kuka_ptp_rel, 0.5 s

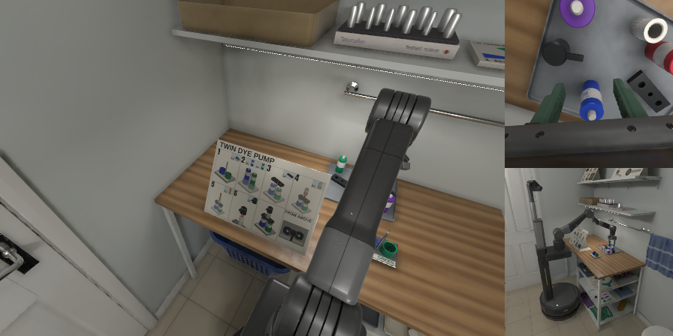R joints 3 68 46 0 65 -33, 746 -96 98, 0 0 -100, -50 86 0, 62. Torso joints 534. Base. Head 29 43. Camera -94 39 781, 64 35 -68, 48 -88 0

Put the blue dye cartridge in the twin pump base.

PTP_REL {A1 -1.56, A2 6.46, A3 -8.81, A4 -0.01, A5 2.41, A6 1.58}
